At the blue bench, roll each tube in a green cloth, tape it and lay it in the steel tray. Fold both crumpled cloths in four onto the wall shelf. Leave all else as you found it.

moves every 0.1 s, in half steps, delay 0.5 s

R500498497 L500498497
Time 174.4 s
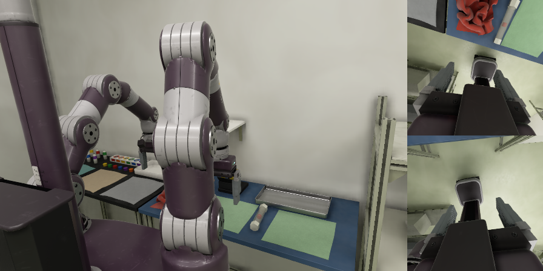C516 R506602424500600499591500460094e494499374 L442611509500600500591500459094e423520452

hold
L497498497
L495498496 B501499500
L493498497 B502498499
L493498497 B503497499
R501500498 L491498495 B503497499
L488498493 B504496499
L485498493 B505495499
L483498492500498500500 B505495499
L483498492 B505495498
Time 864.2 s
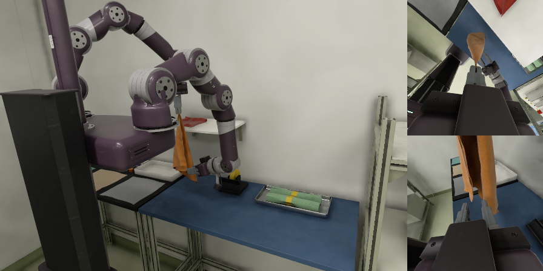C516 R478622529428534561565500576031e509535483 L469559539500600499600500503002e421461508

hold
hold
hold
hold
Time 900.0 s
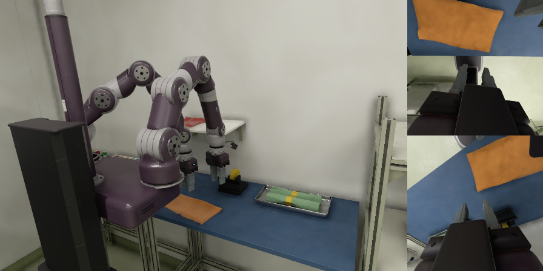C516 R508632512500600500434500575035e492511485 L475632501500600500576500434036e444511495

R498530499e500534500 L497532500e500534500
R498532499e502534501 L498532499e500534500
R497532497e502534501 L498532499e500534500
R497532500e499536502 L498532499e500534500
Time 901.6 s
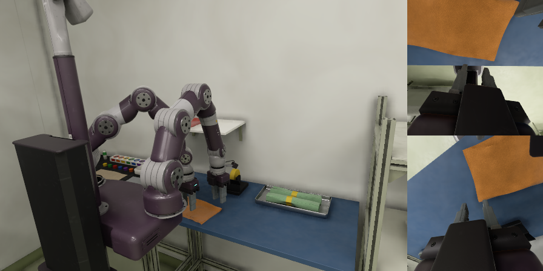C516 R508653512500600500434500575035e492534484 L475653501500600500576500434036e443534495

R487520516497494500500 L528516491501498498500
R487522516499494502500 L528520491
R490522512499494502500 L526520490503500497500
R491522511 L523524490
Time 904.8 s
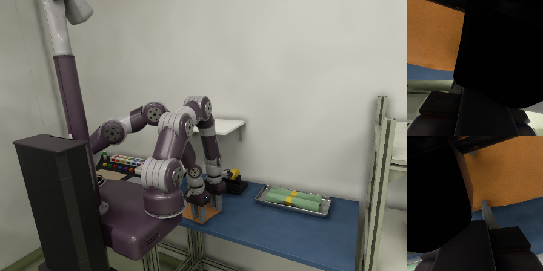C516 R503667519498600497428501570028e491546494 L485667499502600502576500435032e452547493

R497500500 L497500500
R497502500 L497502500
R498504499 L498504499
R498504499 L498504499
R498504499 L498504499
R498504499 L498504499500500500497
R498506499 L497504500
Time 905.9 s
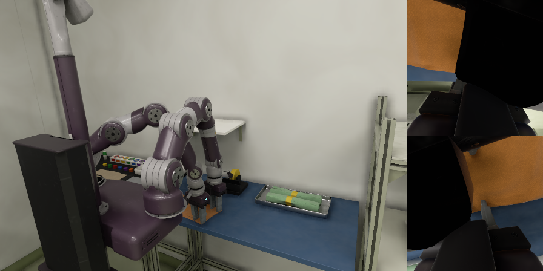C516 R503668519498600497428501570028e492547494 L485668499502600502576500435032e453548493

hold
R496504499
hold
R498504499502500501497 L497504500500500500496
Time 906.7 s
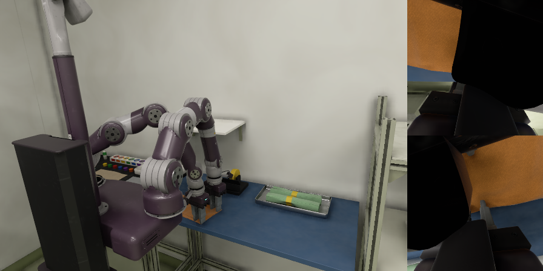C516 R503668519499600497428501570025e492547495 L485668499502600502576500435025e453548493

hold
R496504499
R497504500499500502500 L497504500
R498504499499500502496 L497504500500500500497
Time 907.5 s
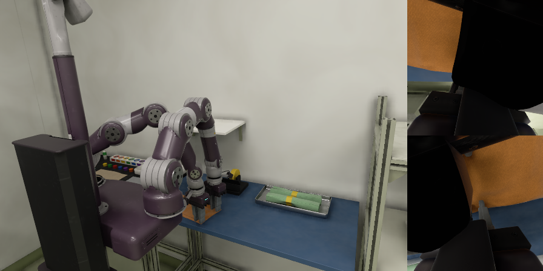C516 R503668519499600498428501570019e492547494 L485668499502600503576500435019e453548493

R497504497
hold
hold
R496506499500500500496 L498504499500500500495
hold
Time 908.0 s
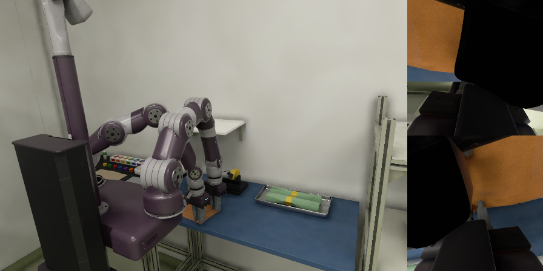C516 R504668519499600498428501570013e492547495 L485668499502600503576500435014e453548493

R498504499
R498504499
R497504500502500501497 L496506499498500499497
L496504499500500500497
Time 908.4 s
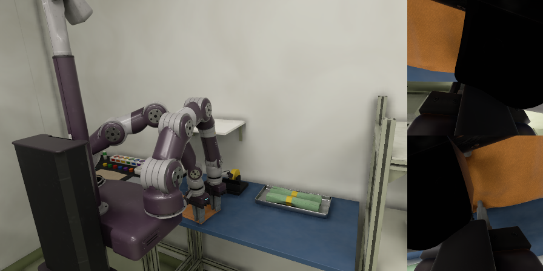C516 R503668519499600498428501570009e492547495 L485668499502600503576500435010e453548493

R498506499500500500505
hold
R498504499500500500495
L496506499
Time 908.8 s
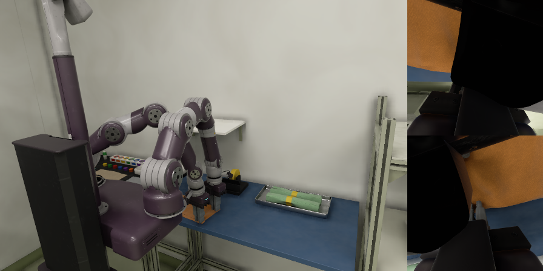C516 R503668519499600498428501570002e492547495 L486668499502600502576500435009e453548493

hold
hold
L496504499
hold
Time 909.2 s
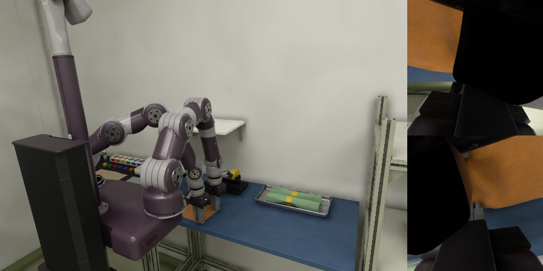C516 R503668519499600498428501570004e492547495 L485668499502600503576500435009e453548493

hold
hold
L496506499
R497506497
L496504499
hold
R497504497
hold
L496506499
hold
L496504499
R498506499
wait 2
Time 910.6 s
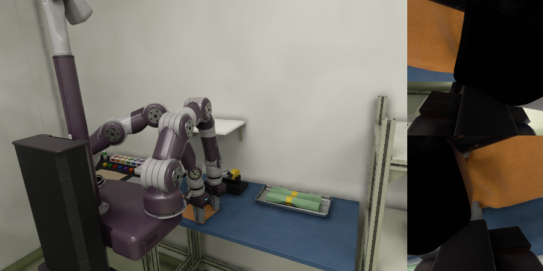C516 R503668519499600498428500570000e492547494 L486668499502600503576500435009e453548493

R497504497
L496506499
hold
L496504499
hold
R498506499
hold
R497504497
L496506499
hold
hold
L496504499
R498506499
hold
hold
R497504497
L496506499
hold
hold
L496504499
R498506499
hold
hold
R497504497
L496506499
hold
hold
L496504499
R498506499
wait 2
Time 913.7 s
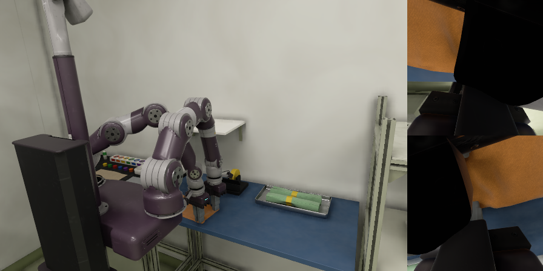C516 R503668519499600498428500570000e492547494 L485668499502600503576500435009e453548493

R497504497 L496506499
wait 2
R498496499 L496498499499500502504
R496488499499500502525 L496490499499500502516
R494482501 L496484502
R492480504500500500540 L492480504500500500525
R489484507501500498525 L488486506
R488492508 L489494507
R489498507 L492502504
R493500505 L496504502
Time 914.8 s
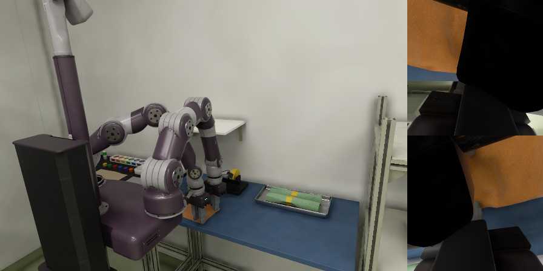C516 R503667519498600498428500570003e491546494 L485667499502600502576500435025e452548493

L497502500
hold
hold
hold
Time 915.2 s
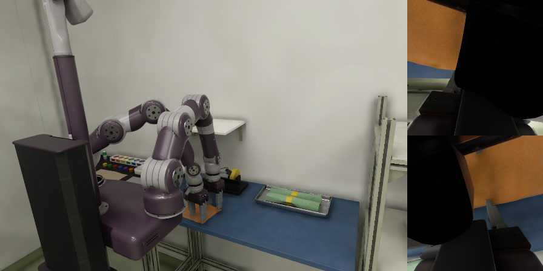C516 R502665520499600498428500570050e490544494 L484665500502600502576500435050e451545494

R498504499 L498502499
R500510497 L498506499
R500512497 L498508499
R498510499 L498506499
hold
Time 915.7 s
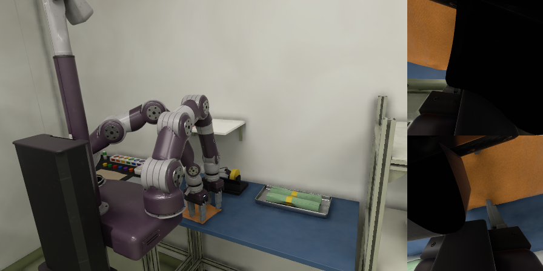C516 R501665521498600498428500570050e489544494 L483665501501600502576500435050e451545494

L497500500
hold
R498500499
hold
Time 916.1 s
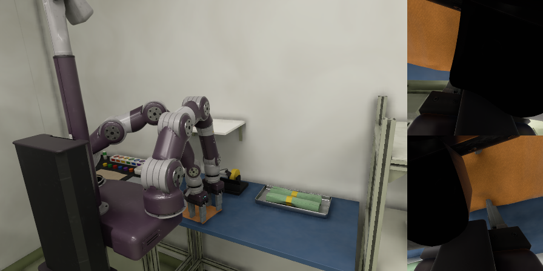C516 R501667521498600498428500570050e490546495 L484667501501600502576500435050e452547494

R498502499 L497502497
R496504499 L497504497
R496504499 L497504500
R498504499 L497504500
R498504499 L497504500
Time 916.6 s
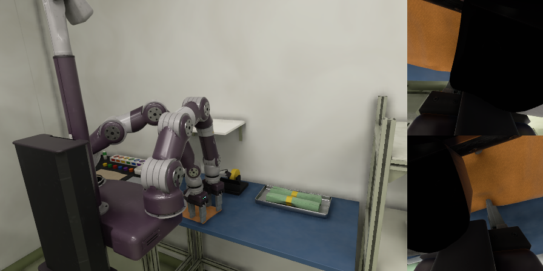C516 R501667521498600498428500570050e490546495 L484667501501600502576500435050e452547494

R498504499500500500494 L498506499500500500494
hold
hold
L497504500
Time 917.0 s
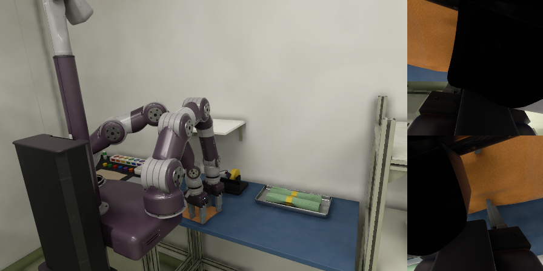C516 R501668521499600498428500570050e490547495 L484668501501600502576500435050e452548494

R497506500500500500495 L497504500500500500495
R497504500
R498504499500500503495 L496504499500500500495
R498504499
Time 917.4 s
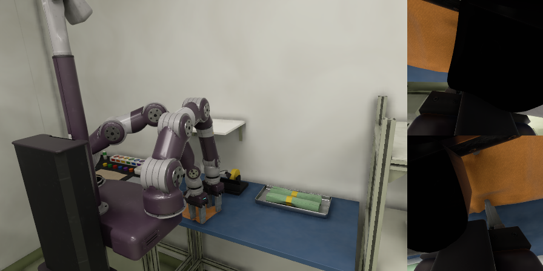C516 R501668521499600498428501570044e490547495 L484668501502600502576500435044e452548494

R498504499500502500495 L496504499500500500495
hold
hold
hold
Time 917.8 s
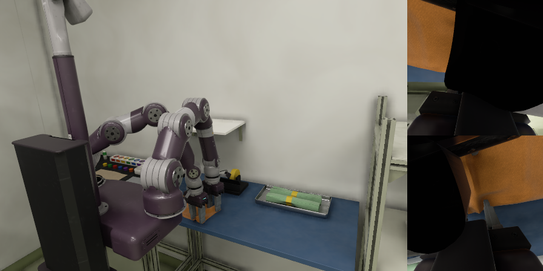C516 R501668521499600497428501570034e490547495 L484668501502600502576500435034e452548494

R497502500502500501493 L498504499500500500493
hold
R498504499
hold
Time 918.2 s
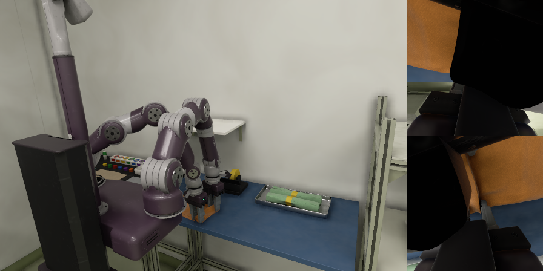C516 R501668521499600497429501570030e490547496 L484668501502600503576500435030e452548494

R498504499500500500494 L497502500500500500494
hold
L497504497
hold
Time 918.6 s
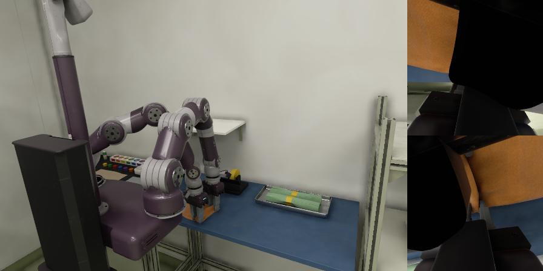C516 R501668521499600498429501570023e490547495 L484668501502600503576500435023e452548494

R497502500500500500495 L497504500499500502495
hold
R497504500
hold
R498504499502500501494 L497504497500500500494
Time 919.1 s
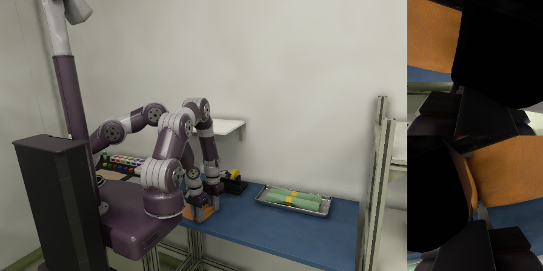C516 R501668521499600498429501570017e490547495 L484668501502600503576500435017e452548494

R498504499500500503494 L497504497500500500494
hold
R498502499500500500500
hold
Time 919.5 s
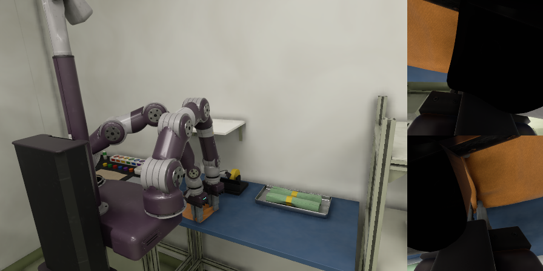C516 R501668521499600498428501570013e490547495 L484668501502600502576500435013e452548494

R498504499
hold
hold
hold
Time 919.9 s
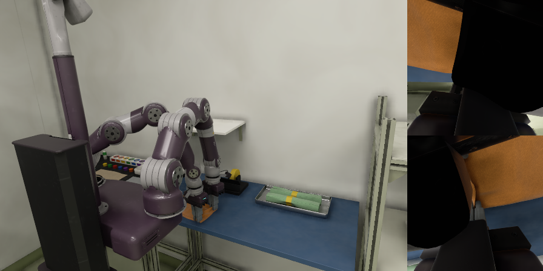C516 R501668521498600498428500570006e490547495 L484668501502600502576500435007e452548494

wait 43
R498504499500500500510 L496504499500500500509
R498502499
L498504499
hold
R498504499500500500511 L498504499500500500510
hold
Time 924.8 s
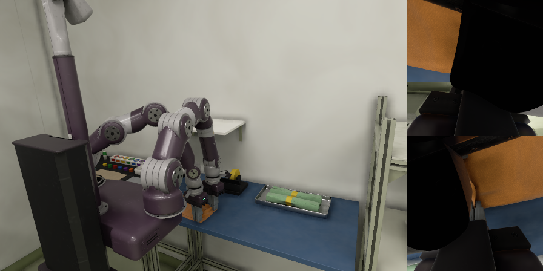C516 R501668521498600498428500570005e490547495 L484668501502600502576500435007e452548494

hold
L496502499
R498502499
hold
